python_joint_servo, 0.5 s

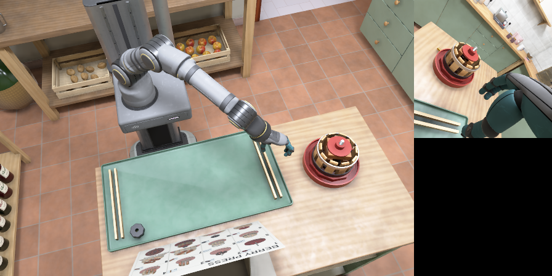R joints -37 39 -1 65 26 45 -45, 498 401 221, 3 0 -100, 39 92 2, 57, tips 13 5 105, 20 74 106, 5 74 106. Torso joints 585. Base. Camera 942 123 1128, -51 8 -85, 24 97 -5
arm.servo_j([-0.641, 0.677, -0.011, 1.134, 0.446, 0.781, -0.781])
arm.gripper.move(0.057)
arm.move_thumb(0.013, 0.005, 0.105)
arm.move_index(0.020, 0.074, 0.106)
arm.move_middle(0.005, 0.074, 0.106)
torso.move(0.585)
base.move(0.000, 0.000, 0.000)

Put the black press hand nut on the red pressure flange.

arm.servo_j([-0.339, 0.535, 0.085, 1.451, 0.595, 0.745, -1.148])
arm.gripper.move(0.065)
arm.move_thumb(0.013, 0.000, 0.105)
arm.move_index(0.020, 0.078, 0.105)
arm.move_middle(0.005, 0.079, 0.106)
